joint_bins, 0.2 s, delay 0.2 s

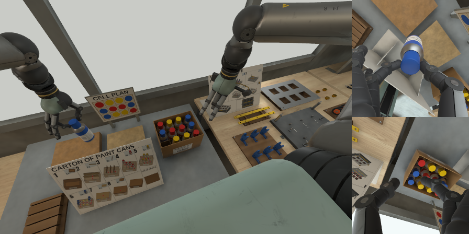R joints 134 60 -129 121 -80 18 25, 444 -338 375, 0 0 -100, -50 87 0, 37, tips 0 -28 145, 23 102 129, 0 26 147, -23 100 132. L joints 116 30 -128 81 -75 27 -94, 592 282 335, -9 5 -99, 65 -75 -10, 28, tips 0 24 144, 23 -79 145, 0 -22 146, -23 -78 145. Torso joints 864. Base. Camera 127 -26 803, 57 -21 -79, -34 -94 0

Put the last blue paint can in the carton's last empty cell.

128 128 128 128 128 128 128 74 128 128 128 128 128 128 128 128 128 128 128 128 127 106 132 126 133 131 106 26 128 128 128 128 128 128 128 128 128 128 128 128 128 128 128 128
